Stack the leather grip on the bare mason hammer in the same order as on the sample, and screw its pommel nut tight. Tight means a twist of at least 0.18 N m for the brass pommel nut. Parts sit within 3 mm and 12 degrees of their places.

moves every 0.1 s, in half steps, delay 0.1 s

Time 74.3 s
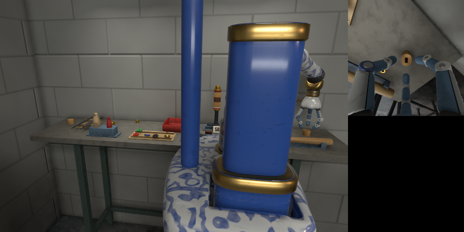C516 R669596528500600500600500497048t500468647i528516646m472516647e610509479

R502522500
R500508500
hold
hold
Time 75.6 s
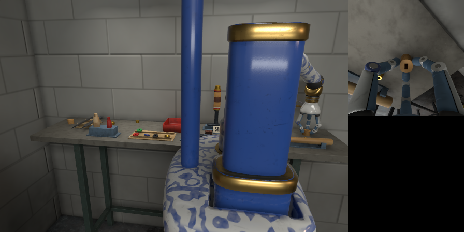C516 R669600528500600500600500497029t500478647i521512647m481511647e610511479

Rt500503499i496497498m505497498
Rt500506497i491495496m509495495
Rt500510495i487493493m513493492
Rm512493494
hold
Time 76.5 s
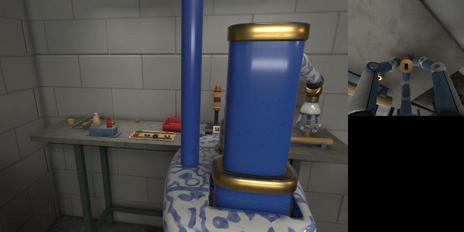C516 R669600528500600500600500497026t500479646i519511646m482510646e610511479

R500478498
R497454496500498500500
R491426494500494500500
R480408494500490500500
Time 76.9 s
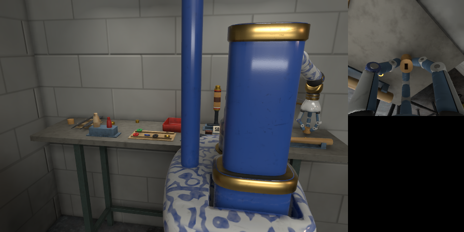C516 R669594528500600500600500498026t500479646i520511646m482510646e608504478

R460404491500486500500
R439412489498484500500
R420432489498482500500
R406446489498482502500e443418468
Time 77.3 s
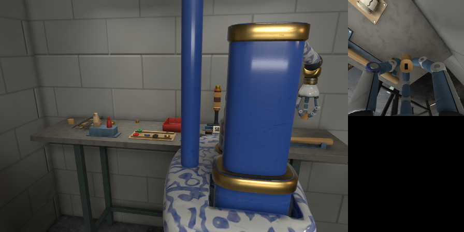C516 R659574526501600500600499509026t500479646i520511646m482510646e597485473

R399456491498482502500
R397464491500482502500
R393468492500482502500
R395466491498484500500
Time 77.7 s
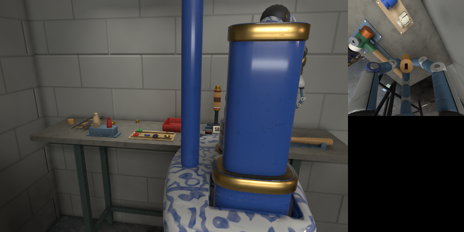C516 R636565523501600501597499523026t500479646i520511646m482510646e584470465

R395466491498482500500
R395466491498482502500
R396466489498482502500
R397466491498482502500
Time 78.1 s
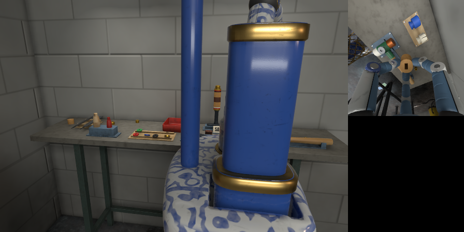C516 R613557521501600501593499536026t500479646i520511646m482510646e571461456

R395466491498482502500
R395466491498482502500
R395466491500482502500
R395466491500484502500
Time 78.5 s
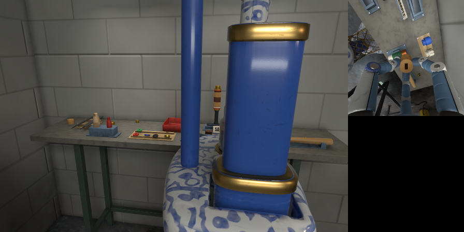C516 R590550519501600501587499549026t500479646i520511646m482510646e562455446

R397466491498484500500
R397466493498482500500
R397466493500482502500
R397468491500482502500
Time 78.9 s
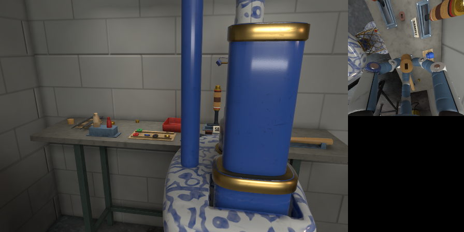C516 R567542517501600501580499560026t500479646i520511646m482510646e556453439

R394468489498482502500
R395468491498482502500
R397472493500482502500
R399478493500484500500
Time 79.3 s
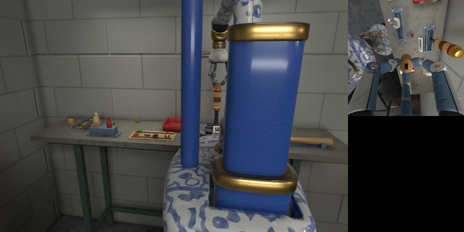C516 R544535514501600501571499571026t500479646i520511646m482510646e553452435

R417492491500488500500
R440504493500492502500
R465510496
R484512499498498502500
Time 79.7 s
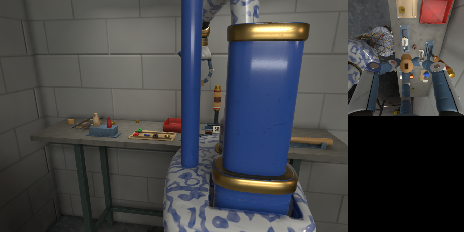C516 R527534512501600501565498576026t500479646i520511646m482510646e551452436

R494510501
R498508500
hold
R500502500
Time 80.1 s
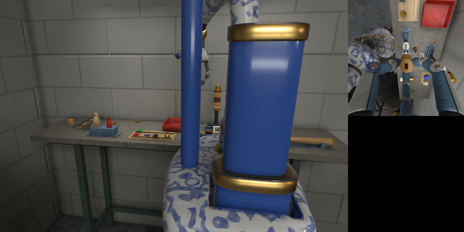C516 R526536512500600500564500577026t500479646i520511646m482510646e551452437

hold
hold
hold
R500510500502502500500
R502518500
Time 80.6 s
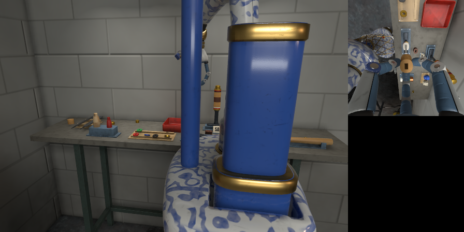C516 R526537512500600501564499576026t500479646i520511646m482510646e551452437

R502520500
R500518500
R500518500
R500518500m510493495
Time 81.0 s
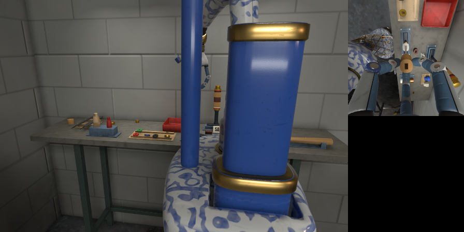C516 R526541512500600501565499576026t500479646i520511646m482510646e550453438

R500518500
R500520500
R500532500
R500544500
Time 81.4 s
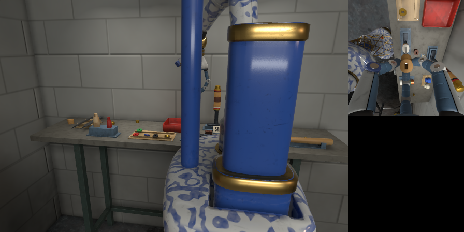C516 R526546512500600501565499576026t500479646i519511646m482510646e550453440

R502556500
R502564500
R500564500
R500558500
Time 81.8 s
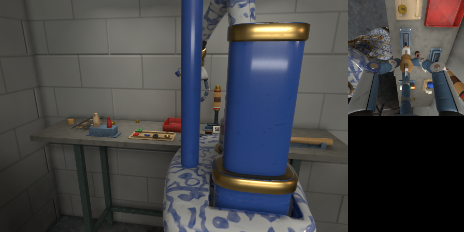C516 R526559512500600501565499576026t500479646i519511646m482510646e550455447

R500542500
R500524500
R500510498
hold
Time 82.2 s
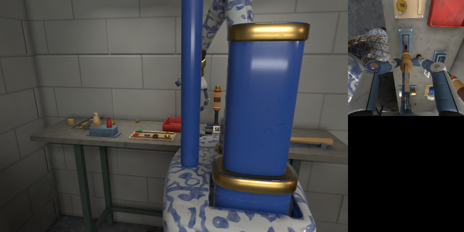C516 R526567512500600501565499576026t500479646i519511646m482510646e549456450

R500500500
hold
Rt500507497i491494496m508495496
R500498500t500502499i497498499m503498499
R500496500t500499500i501500500m499500500
Rt500499500i501501500m499501500
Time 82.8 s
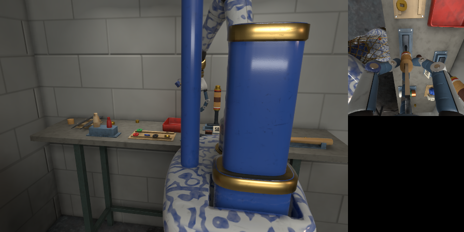C516 R526567512500600501565499576028t500478646i520511646m482510646e549456450

R500496500t500498500i501501500m498501500
R500492500t500498500i502501500m498501500
R500486500t500495500i505503500m494503500
R500476500t500493500i506504500m493505500
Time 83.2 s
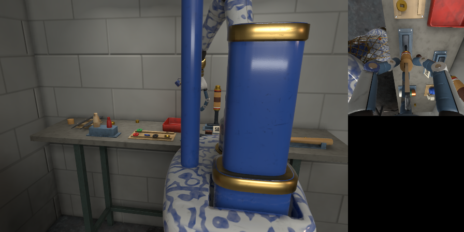C516 R526566512500600501565499576033t500476646i522513647m480511647e549456449

R500470500t500494500i505503500m494504500
R502468500500498500500t500496500
R502468500500494500500m498501500
R500466500500484500500
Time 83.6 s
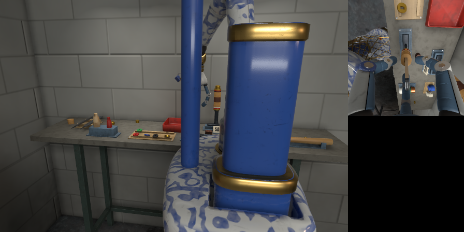C516 R526559512500600502564499577046t500469646i527516647m473515647e550454445

R500466500500472500500
R500468500500466498500
R500468500500464498500
R500466500500464500500
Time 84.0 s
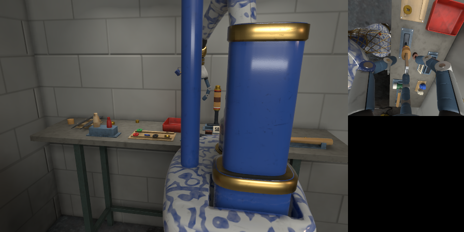C516 R526552512500600502546498589047t500468646i528516647m472516647e550453442

R500466500500462500500
R502468502500462500500
R505468503500462500500
R509470506500462498500
